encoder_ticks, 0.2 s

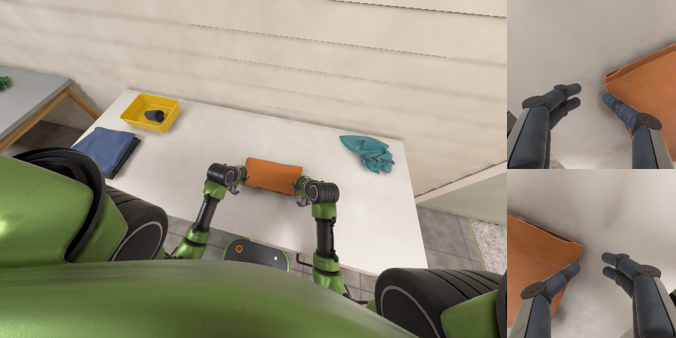R joints -12 -16 127 13 -73 161, 401 -130 855, -1 0 -100, -86 -52 1, 30, tips 0 -24 145, 12 23 147, -12 23 146. L joints -8 -18 129 15 -74 158, 388 151 855, -2 1 -100, 86 -51 -2, 30, tips 0 24 146, 12 -23 147, -12 -23 146. Torso joints 623. Base. Camera 95 15 1611, 47 11 -88, 22 -97 0
1913,1867,3488,2193,1216,3881,30,0,-24,145,12,23,147,-12,23,146,1957,1839,3511,2215,1208,3845,30,0,24,146,12,-23,147,-12,-23,146,623,0,0,2048

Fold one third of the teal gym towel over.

1926,1877,3535,2209,1155,3867,31,0,-24,145,12,23,147,-12,23,146,1970,1853,3554,2230,1145,3833,31,0,24,146,12,-23,147,-12,-23,146,623,0,0,2048
